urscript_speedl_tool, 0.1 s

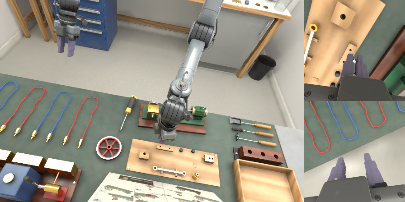R -315 567 674, -16 91 -39, -92 0 39, 40. L 133 693 337, 0 100 0, -17 0 98, 8. Base. Camera 768, 10 79 60, 99 -13 0

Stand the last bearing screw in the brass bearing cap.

speedl(in_tool([0.000, 0.000, 0.000, 0.00, 0.00, 0.00]), a=5) # right
rq_move(147) # right
speedl(in_tool([-0.005, 0.112, -0.089, 0.03, -0.03, -1.65]), a=5) # left
rq_move(255) # left
set_base([0.000, 0.000, 0.00])
